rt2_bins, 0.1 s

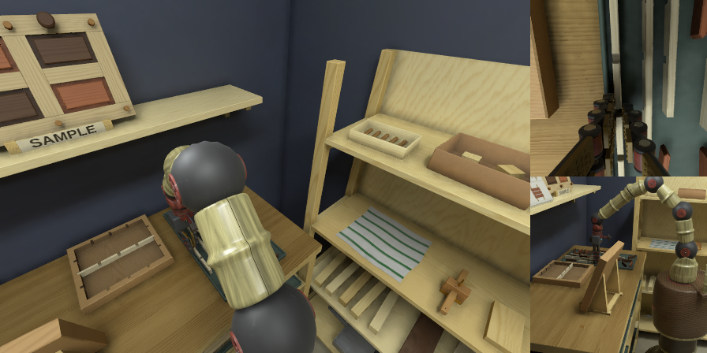R 528 -269 38, -1 0 -100, -35 -94 0, 8. Base. Camera 19 111 771, 39 -71 -59, -88 -48 0

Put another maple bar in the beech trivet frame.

0 128 128 128 128 128 128 254 128 128 128
